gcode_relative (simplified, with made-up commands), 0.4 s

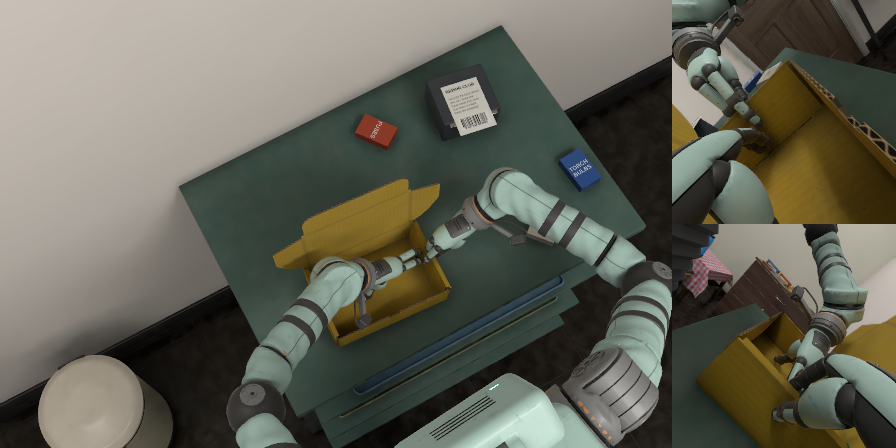R 446 -246 831, 5 25 -97, 18 95 26, 0, tips 11 45 103, 16 63 107, 5 39 53. L 465 -152 788, 0 -9 -100, 0 100 -9, 81, tips 13 31 89, 17 -106 92, 3 -109 92. Base. Camera 37 166 2469, 33 -16 -93, -56 -82 -5

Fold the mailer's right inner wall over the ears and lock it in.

T1 G91 G1 X0.0 Y0.4 Z0.1 A0.0 B0.0 C0.0 S0.5
T1 M100 (thumb) 0.3 0.7 -1.0
T1 M100 (index) -0.2 2.9 0.5
T2 G91 G1 X-1.3 Y-4.7 Z0.4
T2 M100 (index) 0.0 -1.9 -2.1
T2 M100 (middle) 0.1 -3.0 -0.7
